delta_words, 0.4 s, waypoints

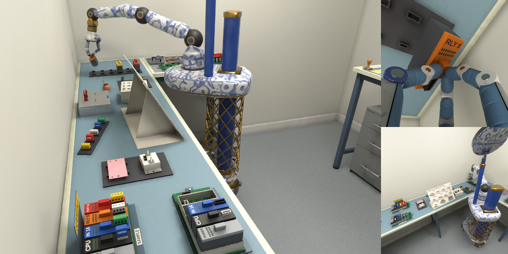R -652 441 1924, -20 98 -6, -94 -20 -28, 4, tips 0 -12 142, 5 7 142, -5 8 142. Base. Camera 578, 0 45 89, 100 0 0

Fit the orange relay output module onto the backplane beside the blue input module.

R right 20 up 100 near 50 tipnear 1 cw 8 tipleft 7 close 4t500507498i493491494m507492494 B500500500
